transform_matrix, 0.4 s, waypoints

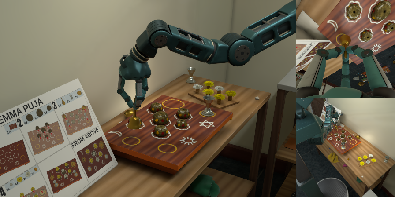R 514 444 189, -1 -1 -100, -95 -32 1, 4, tips 0 -11 152, 9 5 152, -9 5 152. Base. Camera -166 1532 763, 46 -79 -40, -86 -51 3
matrix: 0.324 -0.946 -0.009 0.514 -0.946 -0.324 -0.010 0.444 0.006 0.011 -1.000 0.189; gripper: 0.004; thumb: 0.000 -0.011 0.152; index: 0.009 0.005 0.152; middle: -0.009 0.005 0.152
base: 0.000 0.000 0.000

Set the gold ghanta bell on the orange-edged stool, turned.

matrix: 0.323 -0.946 -0.004 0.514 -0.946 -0.323 0.000 0.466 -0.001 0.004 -1.000 0.161; gripper: 0.000; thumb: 0.000 -0.003 0.148; index: 0.000 -0.001 0.147; middle: 0.001 0.000 0.146
base: 0.000 0.000 -0.001
